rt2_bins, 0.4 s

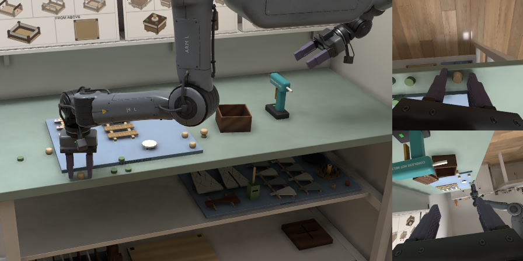R 381 -289 1010, 0 87 -49, -100 0 0, 70. L 243 459 798, 0 0 -100, 26 97 0, 40. Base. Camera -1166 676 1630, 83 -33 -44, -35 -94 4

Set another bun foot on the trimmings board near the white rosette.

0 128 128 128 128 128 128 65 128 128 126 128 128 128 255 128 128 128
